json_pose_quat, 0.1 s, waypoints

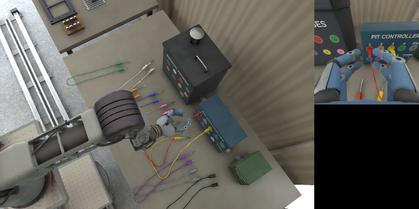R 787 -35 154, 94 2 -35, 3 -100 1, 28, tips 18 -22 147, 18 22 147, -18 22 147, -18 -22 147. Base. Camera 538 -224 1175, 16 29 -95, 88 -47 0
{"arm": {"position": [0.787, -0.035, 0.154], "rotation": [0.005, -0.822, -0.014, -0.570], "gripper": 0.028, "thumb": [0.018, -0.022, 0.147], "index": [0.018, 0.022, 0.147], "middle": [-0.018, 0.022, 0.147], "ring": [-0.018, -0.022, 0.147]}, "base": [0.000, 0.000, 0.000]}

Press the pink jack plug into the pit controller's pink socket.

{"arm": {"position": [0.750, 0.020, 0.139], "rotation": [-0.014, -0.820, 0.015, -0.572], "gripper": 0.030, "index": [0.018, 0.023, 0.147], "middle": [-0.018, 0.023, 0.146], "ring": [-0.018, -0.023, 0.146]}, "base": [0.000, 0.000, -0.001]}
